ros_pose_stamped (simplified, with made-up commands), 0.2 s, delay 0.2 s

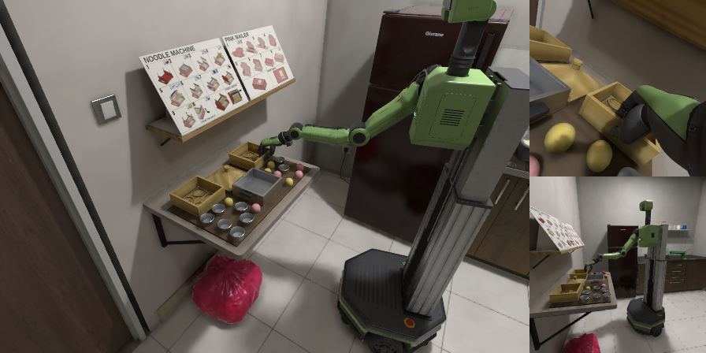R 743 -103 55, 26 10 -96, 96 -2 26, 2, tips 16 38 123, 21 57 126, 4 53 125, -13 50 121. Base. Camera 337 1107 828, 26 -78 -57, -95 -31 -1
pose: {position: {x: 0.7429, y: -0.1030, z: 0.0554}, orientation: {x: 0.704, y: 0.696, z: 0.129, w: 0.058}}
gripper: {position: 0.0016}
thumb: {thumb_x: 0.0163, thumb_y: 0.0384, thumb_z: 0.1234}
index: {index_x: 0.0210, index_y: 0.0569, index_z: 0.1257}
middle: {middle_x: 0.0036, middle_y: 0.0531, middle_z: 0.1247}
ring: {ring_x: -0.0126, ring_y: 0.0496, ring_z: 0.1212}
base: {forward: 0.0000, left: 0.0000, turn_left: 0.000}

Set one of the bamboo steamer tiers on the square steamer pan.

pose: {position: {x: 0.7395, y: -0.1054, z: 0.0831}, orientation: {x: 0.706, y: 0.692, z: 0.136, w: 0.062}}
gripper: {position: 0.0000}
thumb: {thumb_x: 0.0177, thumb_y: 0.0724, thumb_z: 0.1044}
index: {index_x: 0.0190, index_y: 0.0328, index_z: 0.1137}
middle: {middle_x: 0.0047, middle_y: 0.0421, middle_z: 0.1187}
ring: {ring_x: -0.0116, ring_y: 0.0444, ring_z: 0.1192}
